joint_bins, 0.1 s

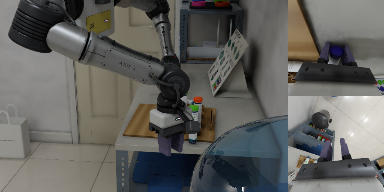R joints 96 68 -120 98 89 -65 66, 480 -450 1072, 1 0 -100, -58 -81 0, 26. L joints 42 74 -102 116 42 -49 -122, 251 389 873, 0 0 -100, 8 100 0, 35. Torso joints 522. Base. Camera 706 -1318 1528, -30 89 -34, 95 32 0

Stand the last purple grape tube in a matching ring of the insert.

128 128 128 128 128 128 128 69 128 128 128 128 128 128 128 87 128 128 128 128
